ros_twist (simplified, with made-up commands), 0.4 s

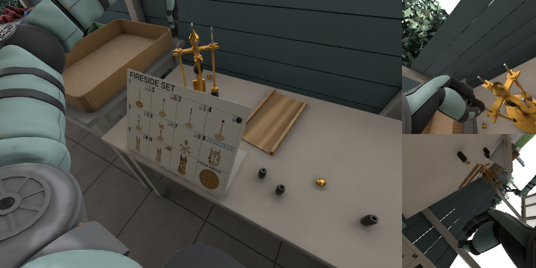R 461 -438 229, 97 -26 -1, 26 96 -5, 16, tips 13 25 105, 20 54 105, 6 53 105. L 620 456 359, -1 0 -100, -91 -42 1, 17, tips 13 -23 104, 18 -53 105, 4 -53 105. Base. Head 32 44. Camera 152 44 597, 48 38 -79, 52 -85 -9

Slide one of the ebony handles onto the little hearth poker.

right_twist: {linear: {x: 0.000, y: 0.000, z: 0.000}, angular: {x: 0.00, y: 0.00, z: 0.00}}
right_gripper: {position: 0.016}
right_thumb: {thumb_x: 0.000, thumb_y: 0.000, thumb_z: 0.000}
right_index: {index_x: 0.000, index_y: 0.000, index_z: 0.000}
right_middle: {middle_x: 0.000, middle_y: 0.000, middle_z: 0.000}
left_twist: {linear: {x: 0.000, y: -0.001, z: -0.062}, angular: {x: 0.01, y: 0.01, z: -0.01}}
left_gripper: {position: 0.002}
left_thumb: {thumb_x: 0.000, thumb_y: 0.000, thumb_z: 0.000}
left_index: {index_x: 0.000, index_y: 0.000, index_z: 0.000}
left_middle: {middle_x: 0.000, middle_y: 0.000, middle_z: 0.000}
cmd_vel: {linear: {x: 0.000, y: 0.000}, angular: {z: 0.000}}
head: {pan: 0.00, tilt: 0.00}
